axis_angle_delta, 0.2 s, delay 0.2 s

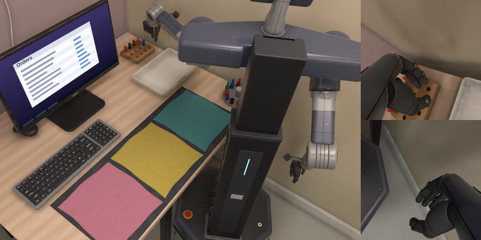R 62 -290 504, -30 1 -95, 95 0 -30, 30, tips 15 24 125, 21 69 125, 4 69 125, -12 70 122, -28 72 109. L 579 461 836, -1 0 -100, -93 -37 1, 19, tips 15 -30 124, 24 -63 126, 6 -64 126, -10 -40 66, -22 -39 59. Base. Camera -862 182 1843, 66 6 -74, 13 -99 4

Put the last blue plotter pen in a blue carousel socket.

right position: 0.0 0.0 0.0; gripper: 3.0; thumb: 0.0 0.0 0.0; index: 0.0 0.0 0.0; middle: 0.0 0.0 0.1; ring: 0.0 0.1 0.0; little: 0.1 0.0 0.0
left position: 3.4 5.8 -1.8; rotation: 0.11 -0.38 -0.92 0.8; gripper: 1.9; thumb: 0.0 0.1 0.0; index: 0.0 -0.1 0.0; middle: 0.0 0.0 0.0; ring: 0.0 0.0 0.0; little: 0.0 0.0 0.0
base: 0.0 0.0 0.0
